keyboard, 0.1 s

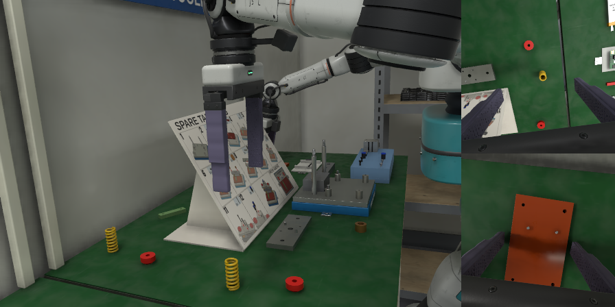R 88 348 1406, -18 98 9, 46 0 89, 119. L 5 166 619, 0 100 1, -41 0 -91, 128. Base. Camera 370, -1 22 98, 100 6 0

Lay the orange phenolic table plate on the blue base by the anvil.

-
